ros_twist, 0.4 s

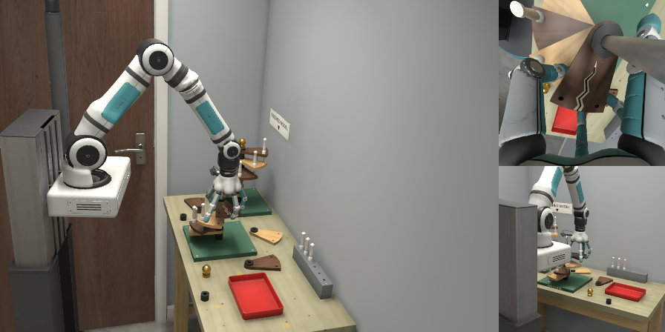R 514 151 165, 0 4 -100, 92 -39 -1, 76, tips 0 -45 146, 104 -34 137, 29 38 146, -27 37 146, -104 -33 137. Base. Camera 409 -1472 1017, 10 92 -38, 99 -8 7

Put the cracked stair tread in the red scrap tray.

twist: {linear: {x: 0.000, y: 0.000, z: 0.005}, angular: {x: -0.03, y: 0.00, z: 0.01}}
gripper: {position: 0.062}
thumb: {thumb_x: 0.000, thumb_y: 0.000, thumb_z: 0.000}
index: {index_x: -0.003, index_y: 0.001, index_z: 0.002}
middle: {middle_x: 0.000, middle_y: 0.000, middle_z: 0.000}
ring: {ring_x: 0.000, ring_y: 0.000, ring_z: 0.000}
little: {little_x: 0.003, little_y: 0.001, little_z: 0.002}
cmd_vel: {linear: {x: 0.000, y: 0.000}, angular: {z: 0.000}}
